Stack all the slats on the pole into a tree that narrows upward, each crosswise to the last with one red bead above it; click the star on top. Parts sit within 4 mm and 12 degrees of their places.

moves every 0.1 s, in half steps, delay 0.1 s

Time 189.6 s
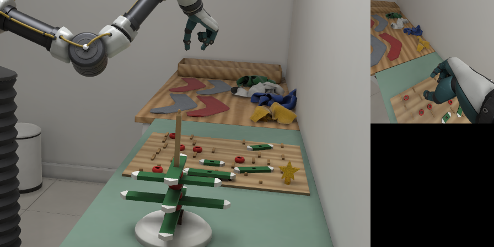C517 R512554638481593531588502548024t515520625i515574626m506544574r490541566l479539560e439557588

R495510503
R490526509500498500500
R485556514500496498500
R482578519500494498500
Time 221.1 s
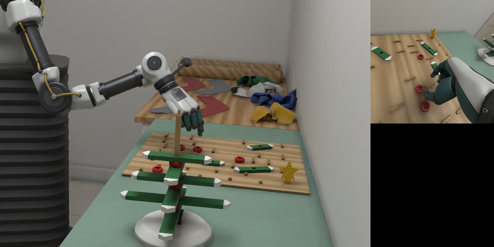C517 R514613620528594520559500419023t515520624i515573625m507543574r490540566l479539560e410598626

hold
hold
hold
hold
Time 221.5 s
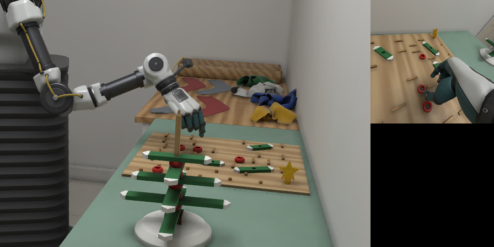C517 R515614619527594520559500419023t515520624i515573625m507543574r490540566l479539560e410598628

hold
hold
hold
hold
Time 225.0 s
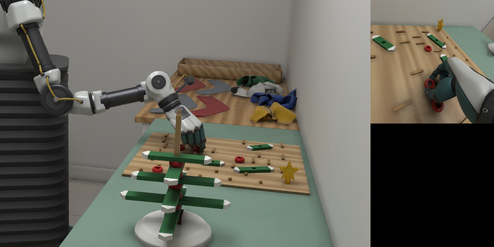C517 R517628622528594520559500419012t515527624i516565625m507544566r490540559l479540553e409600633

R498456499t502517495m500501498r499501499
R499434496500502500500
R500416482500504500500
R501410461500508500500m500501499r500501499l500501499
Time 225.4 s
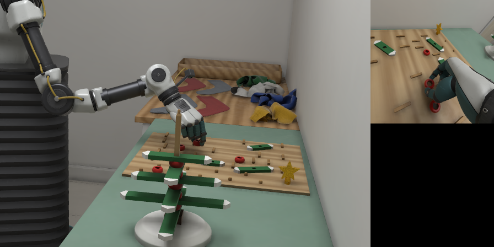C517 R517621621528594520559500419012t515527624i516565626m507545563r490541557l478541552e411599632

R503408442500512500500
R505410431500516500500
R506412427500516500500
R504414427500516500500
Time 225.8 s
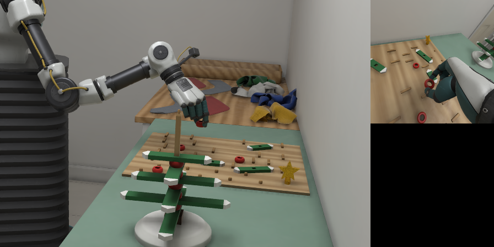C517 R518603610529594518552500415013t515527624i516565626m507545563r490542556l478542551e417592622

R503412425498516500500
R504412427498516500500
R505412425498516500500t503517495r500501500
R504414427500516500500
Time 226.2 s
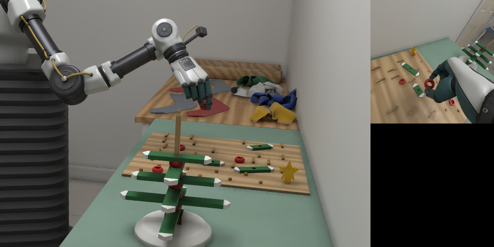C517 R519586595531594514542500409013t515527624i516565626m507545563r490542556l478542551e423581612

R504412427500516500500
R504412427500516500500
R504414429500516500500
R503420434498514499500
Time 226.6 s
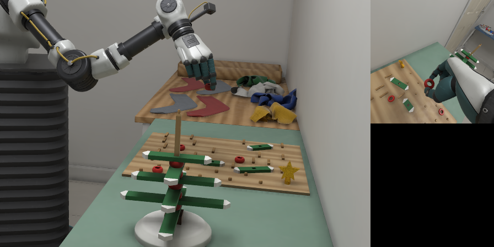C517 R521569579532594511532500405013t516527624i516565626m507545563r490543556l478542551e431569607

R501432444498512499500
R502452463498510500500
R500472482500506500500
R499486494
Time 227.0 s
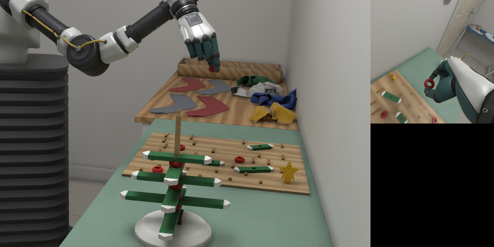C517 R522556567533594508523500403013t516527624i516565626m507546563r490543556l478542551e438559607

hold
hold
hold
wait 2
R497496505
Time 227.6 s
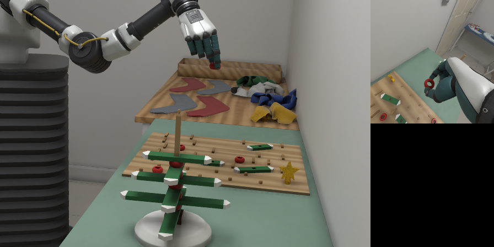C517 R522555566533594508522500403013t516527624i516565626m507546563r490543556l478542551e438558607

hold
hold
hold
B502498496
B508491483
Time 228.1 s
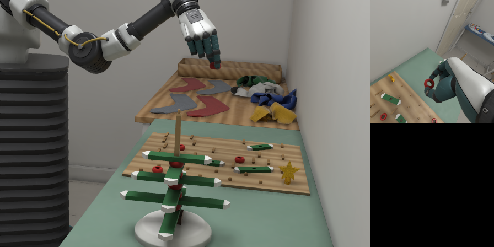C517 R522555566533594508522500403013t516527624i516565626m507545563r490543556l478542551e438558607

B517480466
B525470449
B530462438
B532459432
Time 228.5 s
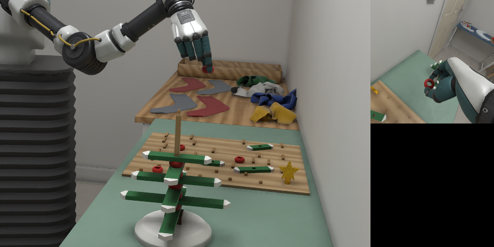C517 R515554542534594504511500401013t516527624i516565626m507545563r490543556l478542551e438558595

B532459432
B529463438
B524469448
B517479464
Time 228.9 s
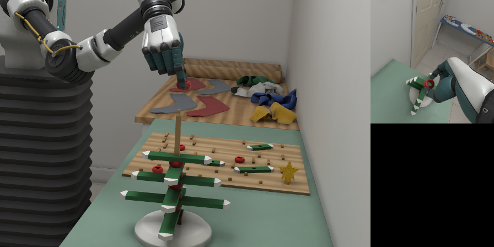C517 R500555501534594498493500400013t516527624i516565626m507545563r490543556l478542551e432558568

B508490482
hold
hold
hold
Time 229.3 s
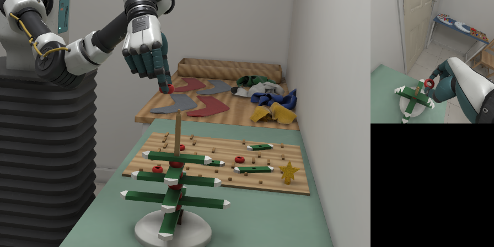C517 R494555492534594496488500401013t516527624i516565626m507545563r490543556l478542551e429558559

hold
hold
hold
hold
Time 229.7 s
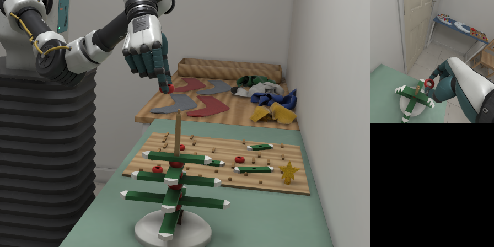C517 R494555492534594496488500401013t516527624i516565626m507545563r490543556l478542551e430558559

hold
hold
hold
R511502504
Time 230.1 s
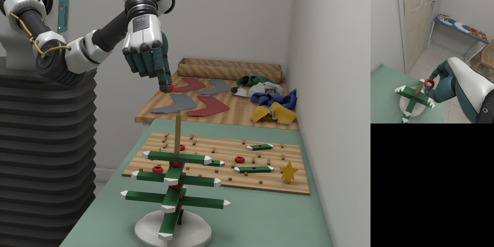C517 R494555492534594496488500401013t516527624i516565626m507545563r490543556l478542551e430558559

R524508505
R530520505
R526528504
R513530503
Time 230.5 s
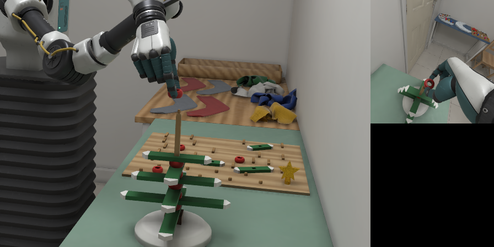C517 R499558493534594496488500401013t516527624i516565626m507545563r490543556l478542551e433558562

R503526503
R497522503
R497520503
R499522502
